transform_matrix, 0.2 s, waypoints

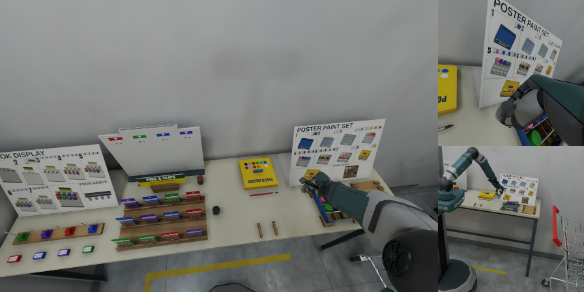R 371 552 104, -16 17 -97, 75 66 -1, 15, tips 15 26 124, 15 67 125, 7 44 63. Base. Head 83 52. Camera -51 248 825, 8 62 -78, 99 -12 0
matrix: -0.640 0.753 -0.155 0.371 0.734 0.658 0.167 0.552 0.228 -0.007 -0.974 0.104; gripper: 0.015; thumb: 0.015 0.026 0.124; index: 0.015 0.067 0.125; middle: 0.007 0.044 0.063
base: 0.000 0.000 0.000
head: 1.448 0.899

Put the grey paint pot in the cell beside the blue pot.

matrix: -0.575 0.808 -0.131 0.424 0.787 0.590 0.180 0.525 0.223 0.000 -0.975 0.104; gripper: 0.000; thumb: 0.016 0.039 0.121; index: 0.017 0.055 0.122
